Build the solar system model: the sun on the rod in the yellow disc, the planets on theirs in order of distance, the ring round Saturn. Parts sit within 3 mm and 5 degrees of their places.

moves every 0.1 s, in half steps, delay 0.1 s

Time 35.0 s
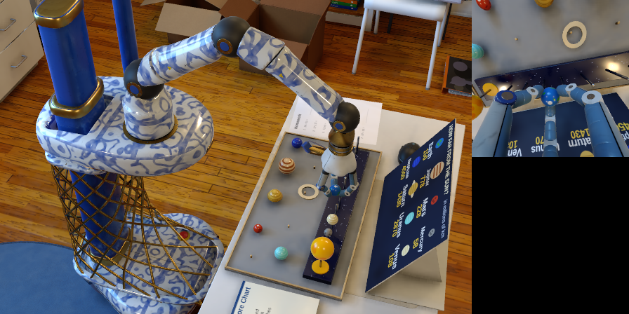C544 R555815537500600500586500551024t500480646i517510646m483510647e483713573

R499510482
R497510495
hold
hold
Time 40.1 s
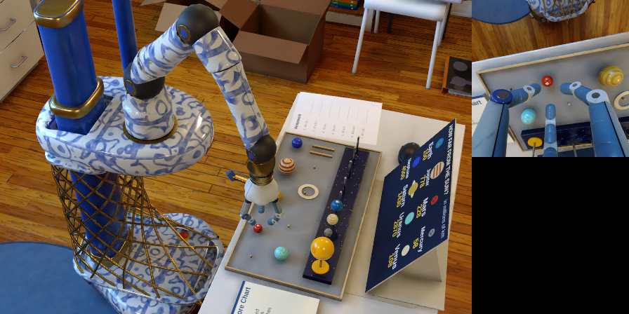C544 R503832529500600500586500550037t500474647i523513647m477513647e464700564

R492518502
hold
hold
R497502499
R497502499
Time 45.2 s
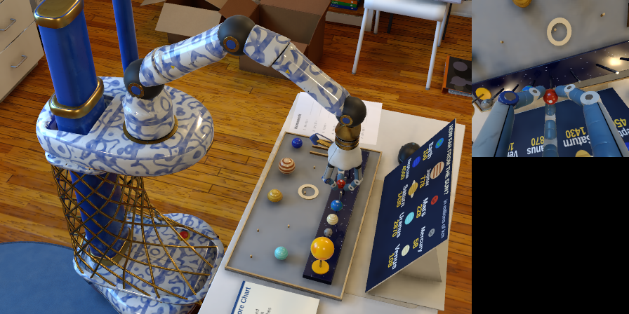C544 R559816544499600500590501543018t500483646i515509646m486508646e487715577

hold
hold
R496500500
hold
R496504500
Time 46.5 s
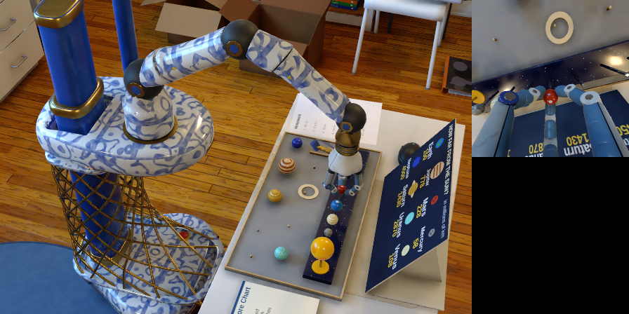C544 R560821544500600500590500543018t500483646i515509646m486508646e488717576

R496512500
R496510500
R496512502
hold
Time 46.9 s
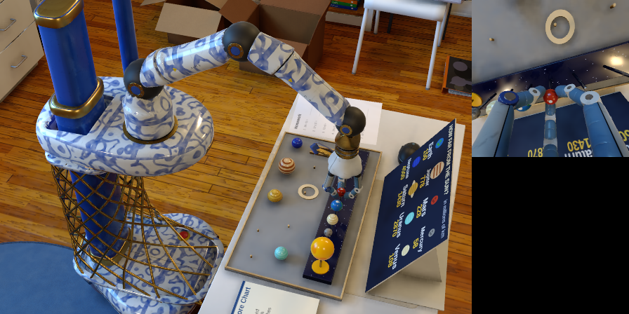C544 R560824544500600500590500543018t500483646i515509646m486508646e489719576

R496504500
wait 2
Rt500507497i491494495m510495495
R496502500t500500501i499500500m501500500
R496500500t500499500i501500500m499500500
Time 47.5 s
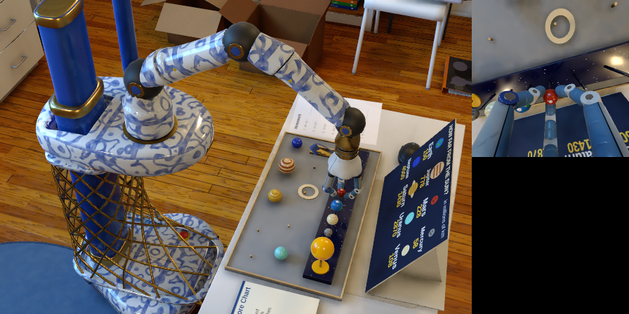C544 R560824544500600500590500543020t500482647i516509646m486509646e489719576

R496498502t500499500i501501500m498500500
R495488503t500498499i501501500m498501500
R493476504t500498499i501501499m498501499
R482466517t500492500i507504500m492505500
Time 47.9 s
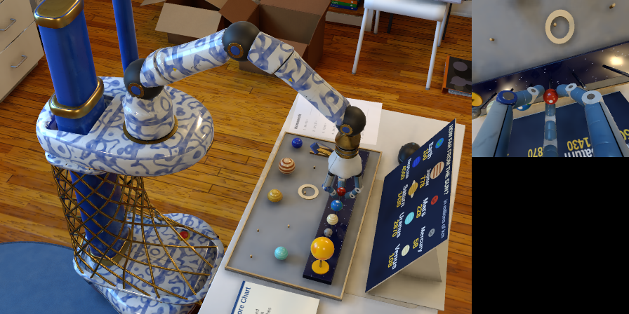C544 R560822544500600500590500543024t500480646i518510646m483510646e489717576

R469464535t500487500i511507500m488507500
R451474556t500484500i514508500m485509500
R439492572t500489500i510506500m489506500
R432504580
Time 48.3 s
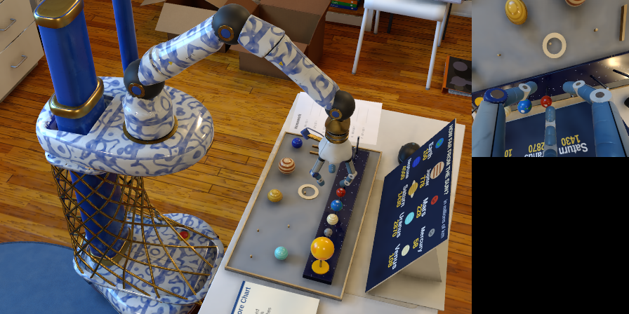C544 R551817555501600500590500543056t500463646i531518646m469518646e481706583

R431510583
R430514581
R432516580
R434518576
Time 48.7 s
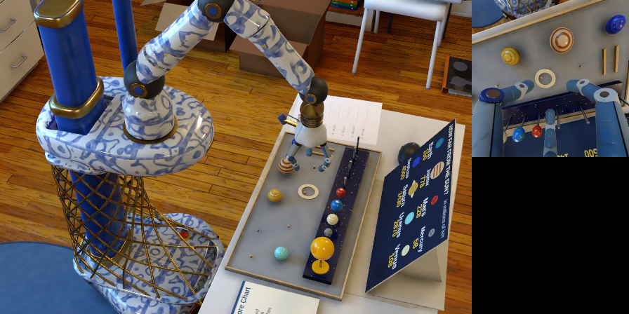C544 R538819571501600500591500542061t500462646i533519646m467519646e475699589

R440522569
R453528553
R468532538
R480530522
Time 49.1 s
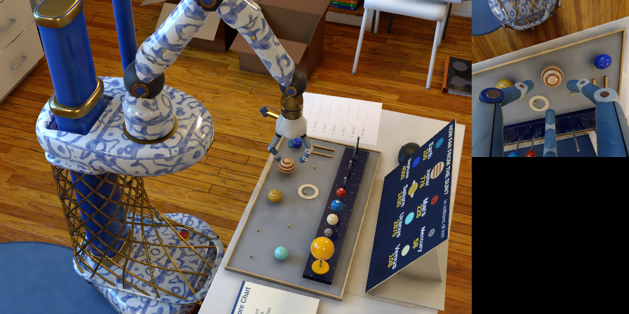C544 R527824584500600500591500542061t500462646i533519646m467519646e471695595

R491522509
R496512502
hold
hold
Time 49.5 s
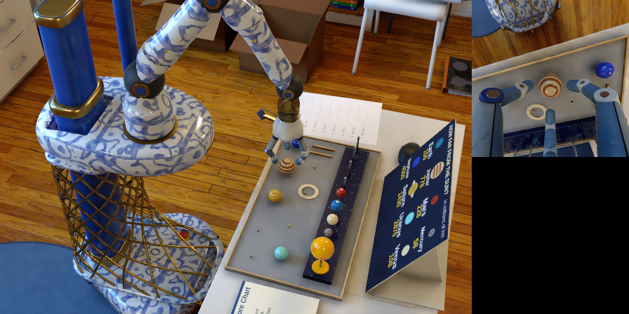C544 R526828586500600500591500542061t500462646i533519646m467519646e473697596

hold
R498506501
R498514501
R498524501
R498532501
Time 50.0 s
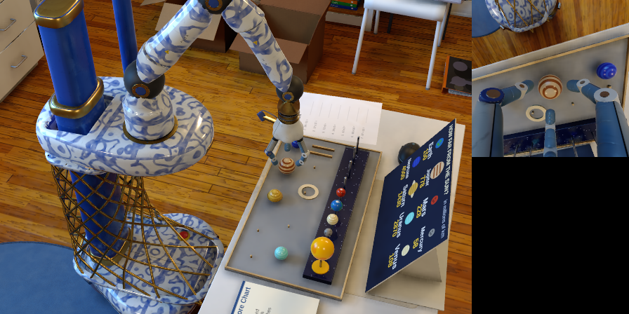C544 R526830586500600500591500542061t500462646i533519646m467519646e474698596

R498534501
R498530501
R498520501
R496512500
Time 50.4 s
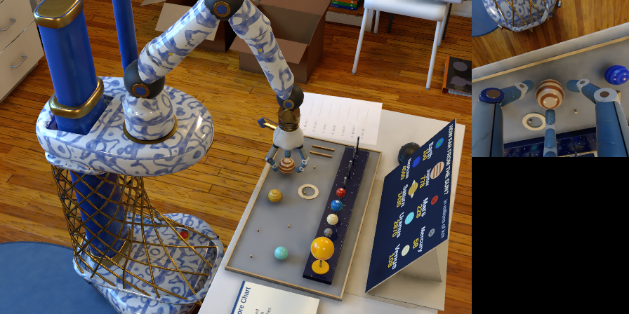C544 R526837586500600500591500542061t500462646i533519646m467519646e479702595

R496506500
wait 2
Rt500502500i498499500m502499500
Rt500505500i496498500m504498500
hold
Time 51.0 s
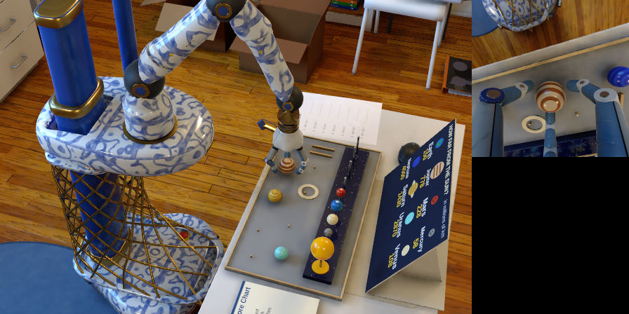C544 R526837585500600500591500542059t500463646i532519646m468519646e479702595

Rt500505500i496498500m504498500
Rt500504500i496498500m504498500
Rt500504500i496498500m504498500
Rt500504500i496498500m504498500
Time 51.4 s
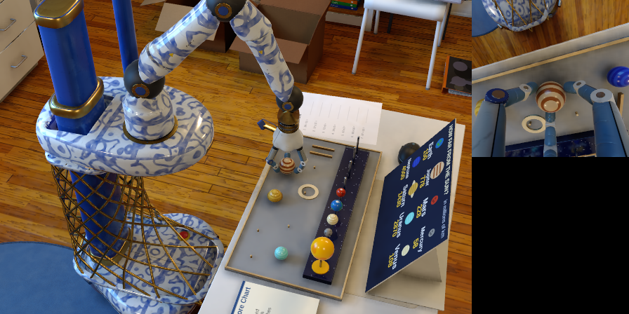C544 R526837585500600500591500542046t500470647i527516647m473516647e479702595

Rt500502499i497498499m503498499
Rt500508497i490494496m510494496
Rt500514495i483490493m517490493
R498500501t500515495i481489492m519489492
R498492501
R500480500
R510466493
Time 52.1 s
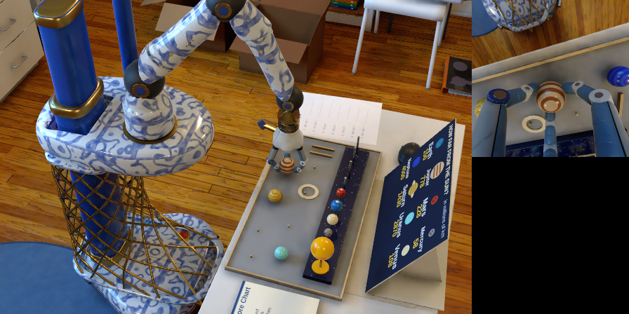C544 R526836585500600500591500542043t500471646i526515646m474515646e478701595

R524458480e516514491
R545454466e525522487
R559456457
R568458449
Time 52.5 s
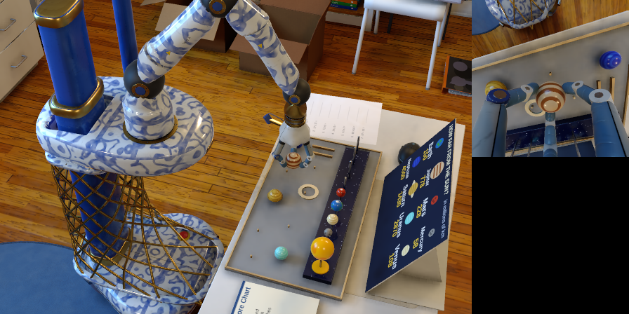C544 R532828581500600500591500542043t500471646i526515646m474515646e476699594

R569460447
R569460447
R568462449
R565466451
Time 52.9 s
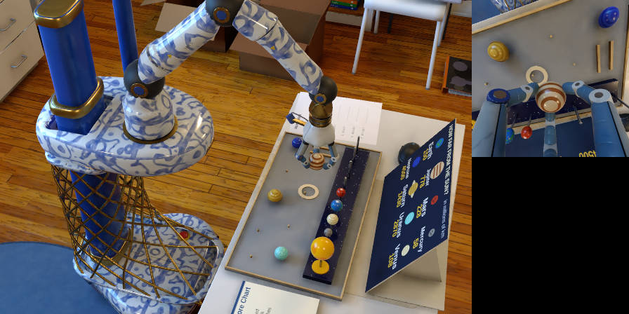C544 R547819570500600500591500543043t500471646i526515646m474515646e480703590

R556472456
R546482464
R535490472
R521502484
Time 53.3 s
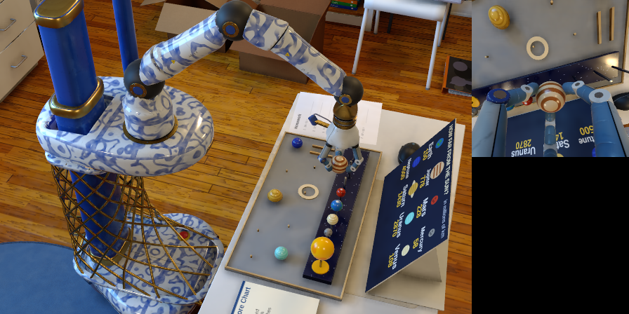C544 R561813560499600500590501543043t500471646i526515646m474515646e486711585

R508510493
R499508498
hold
hold
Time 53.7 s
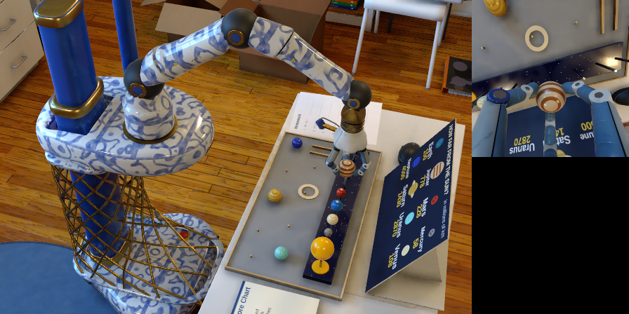C544 R564814558500600500590500543043t500471646i526515646m474515646e488714583

R496500502
R496502502
R496506502
R498508501
R498510501
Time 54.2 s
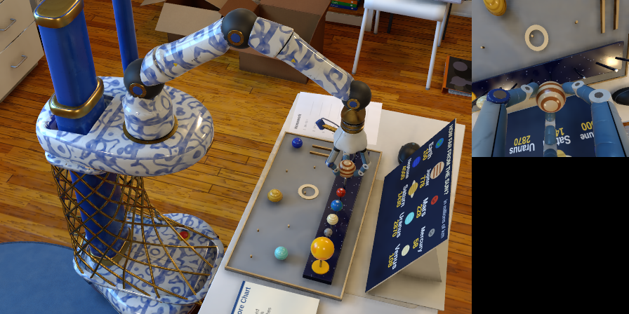C544 R564815558500600500590500543043t500471646i526515646m474515646e488714583

R496512500
R496512500
R496510500
R496510502
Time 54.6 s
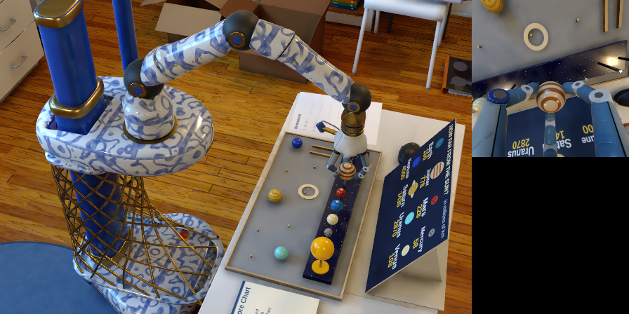C544 R565817557500600500590500543043t500471646i526515646m474515646e489716583

R496510502i482489492m518491493
R496510502
R496510500
R496512500
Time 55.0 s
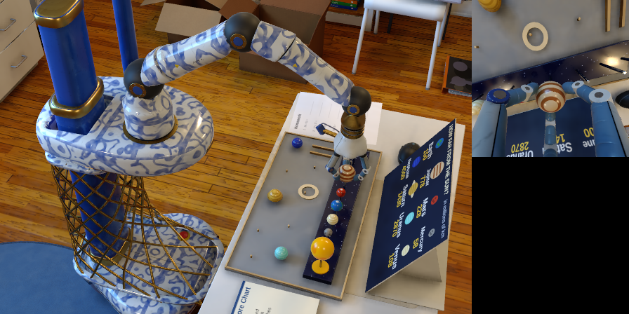C544 R565819558500600500590500543043t500471646i526515646m475515646e490716583

R496512502
R496512502
R496510502
hold
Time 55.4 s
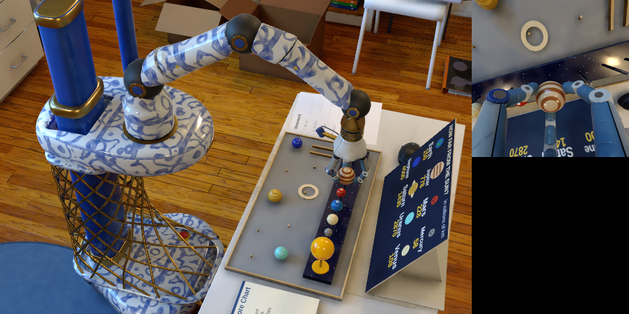C544 R565821558500600500590500543043t500471646i526514646m475515646e491718583

hold
Rt500507498i490495497m509495497
Rt500501500i499500500m501500500
R496502500t500499500i501500500m499500500
R494498501t500499500i501501500m499501500
R495490503t500498500i501501500m498501500
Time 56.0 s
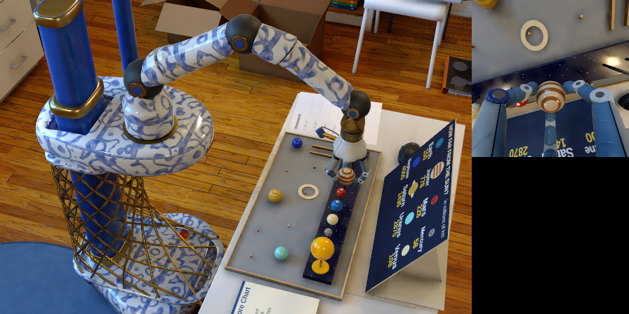C544 R565822557500600500590500543047t500469647i529516646m473516646e491717583

R495480503t500498500i502501500m498501500
R491464500t500497500i503501500m497502500
R484452500t500497500i502502500m497502500
R464462501
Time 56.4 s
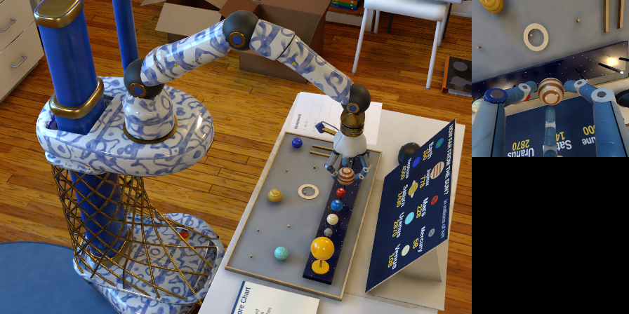C544 R564816557500600500590500543053t500466647i531517647m471517646e489715583

R449480503t500498500i501501500m498501500
R455492501
R469498501
R484500500
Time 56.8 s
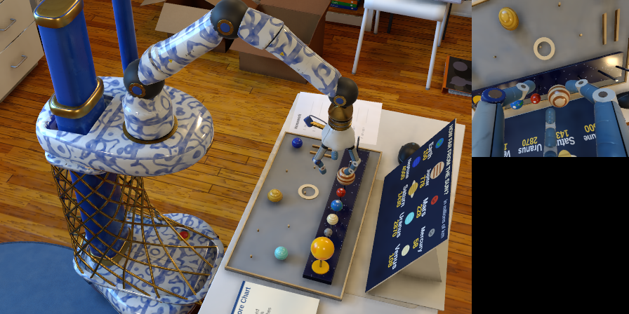C544 R555812558500600500590500543057t500463647i532518647m469518646e482706584

hold
hold
hold
Rt500498501i502501501m498501501
Rt500487503i511507503m488506503
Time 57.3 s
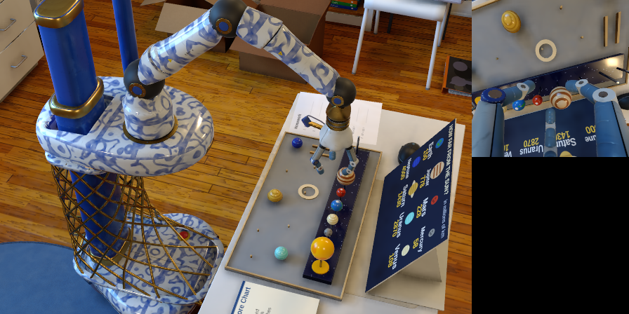C544 R555812558500600500591500543058t500463647i532518647m468519647e482706584

Rt500470503i524514503m475514503
Rt500462500i530517500m468518500
Rt500471497i528516497m474515497
Rt500484496m484510496
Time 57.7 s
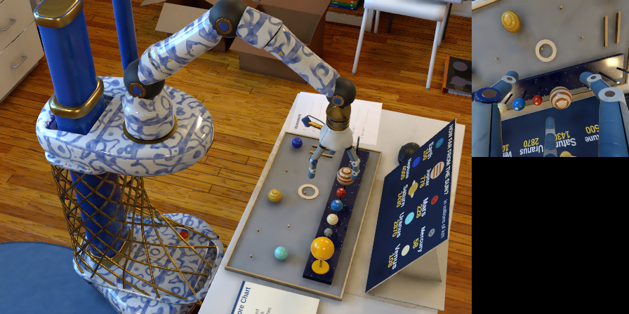C544 R555812558500600500591500543131t500424649i563536649m437536649e482706584

Rt500493498
hold
hold
Rt500502500m501499500
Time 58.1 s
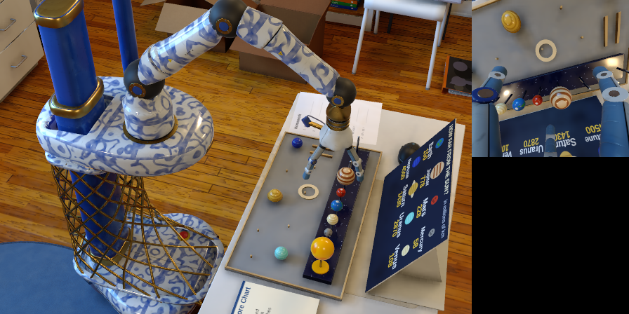C544 R555812558500600500591500543142t500417647i571540647m430541646e482706584

R494502501t500508500i495497500m506496500
R492502502t500512500i490495500m510494500
R489504501t500511500i491495500m510494500
R487504500t500509500i492495499m510494500
R484506500t500506500i491495499m510494500
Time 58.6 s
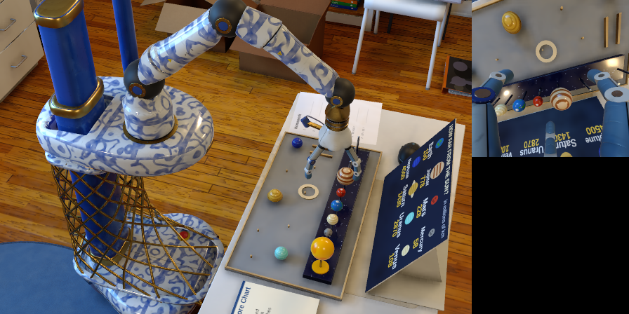C544 R554812558500600500591500543123t500431647i561535647m441534647e481706584

R480506502t500505500i491495500m510494500
R479508502t500505500i490494500m510494500
R476510502t500507500i490494500m510494500
R473512501t500508500i490494500m510494500
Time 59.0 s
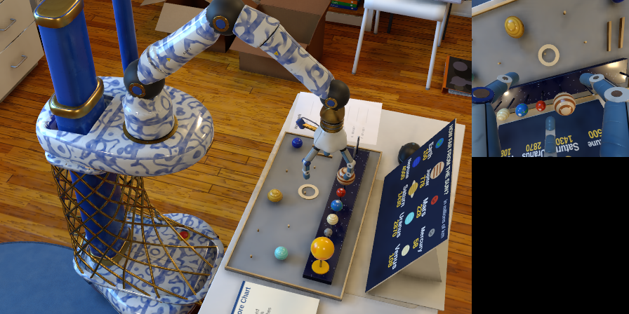C544 R551813558500600500591500542102t500437647i551529647m452528647e480705584

R469512501t500508500i490494499m510494496
R466514500t500508499i490494494m510494491
R464516501t500508499i490494490m511494487
R462516500t500508500i490494488m504498494
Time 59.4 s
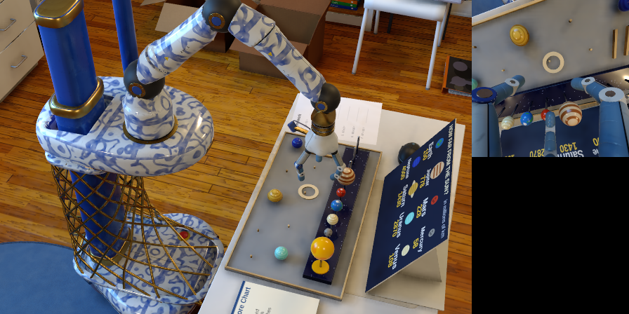C544 R544817558500600500591500543071t500449647i536520643m467519640e477702584

R462516500t500511495i496498494m504498495
R460516501t500512490i497499495m502499497
R460516501t500511488
R462516500t500508495i497498497m502498498
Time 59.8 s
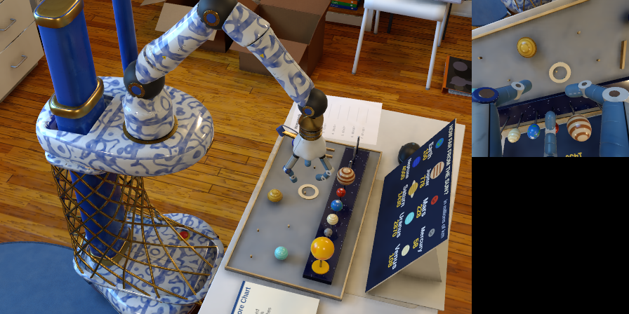C544 R536820558500600500591500542052t500463639i528516633m472516633e474700583

R462518500t500504502i493496497m506496497
R462518500t500498502i500500501m499500501
R462518500t500500496m498502501
R464516501
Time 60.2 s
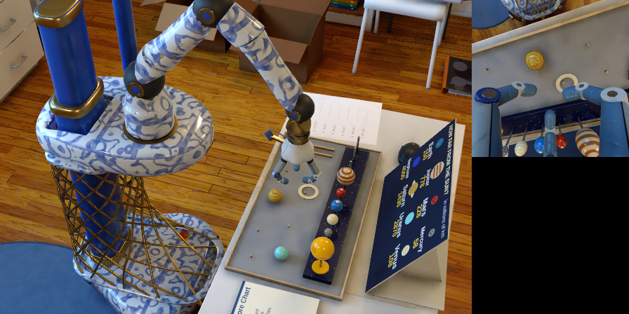C544 R528824557500600500591500542045t500467637i525515632m475514632e472698582

R467516502i502501500
R469516501
R472516499
R475514500
